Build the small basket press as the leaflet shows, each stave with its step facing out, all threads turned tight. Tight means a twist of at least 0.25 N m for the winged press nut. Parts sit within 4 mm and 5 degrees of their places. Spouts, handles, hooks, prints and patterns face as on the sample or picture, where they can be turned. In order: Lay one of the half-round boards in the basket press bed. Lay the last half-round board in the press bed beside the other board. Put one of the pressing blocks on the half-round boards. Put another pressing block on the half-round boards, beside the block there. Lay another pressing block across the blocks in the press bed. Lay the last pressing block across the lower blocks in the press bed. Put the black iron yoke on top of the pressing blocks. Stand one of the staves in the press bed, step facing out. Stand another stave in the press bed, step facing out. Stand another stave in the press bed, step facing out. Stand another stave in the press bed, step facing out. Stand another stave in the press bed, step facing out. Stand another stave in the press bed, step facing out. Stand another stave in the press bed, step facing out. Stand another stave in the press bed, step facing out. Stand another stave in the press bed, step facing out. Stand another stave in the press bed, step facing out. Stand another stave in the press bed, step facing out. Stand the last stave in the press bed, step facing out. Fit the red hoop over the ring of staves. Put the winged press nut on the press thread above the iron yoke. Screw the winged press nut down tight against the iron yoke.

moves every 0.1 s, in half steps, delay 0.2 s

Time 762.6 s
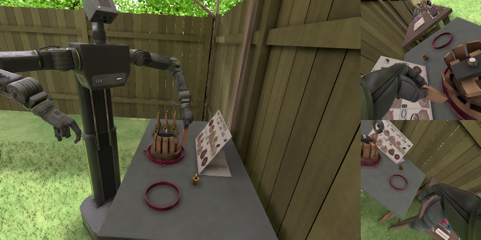C523 R403587397501600500600500494050t513508605i520570605m505571605r492533555l483532550e311531421 L514629526499600501464499593004t513470605i520453605m505453605r492465550l482466546e487546607

L467498411499420497500
L448502447499438497500
L438506484499460497500
L444508510
L460508519
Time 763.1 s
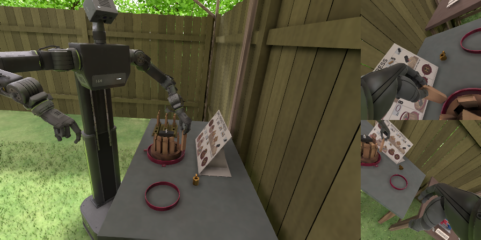C523 R403587397500600500600500494050t513508605i520570605m505571605r492533555l483532550e311531421 L510630506499600500419499559004t513470605i520453605m505453605r492465550l482466546e479577595

L479504515502498501500
hold
hold
hold
hold
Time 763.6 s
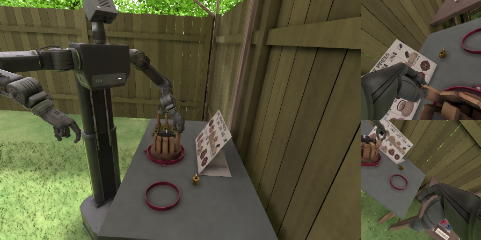C523 R403587397501600500600499494050t513508605i520570605m505571605r492533555l483532550e311531421 L502631508500600500415500552004t513470605i520453605m505453605r492465550l482466546e474580596

L494502504
L491506507499500497500
L489506506499498497500
L489506506
L489506506501498498500
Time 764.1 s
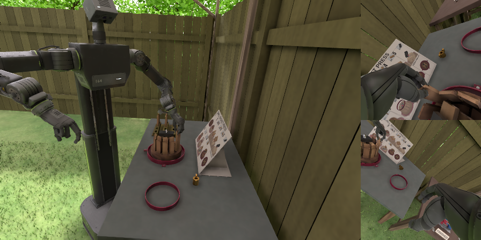C523 R403587397501600500600499494050t513508605i520570605m505571605r492533555l483532550e310531421 L502631508500600500415500552004t513470605i520453605m505453605r492465550l482466546e474580596

L489508506501498498500
L491508505
L494510504
L497512503
L499512502
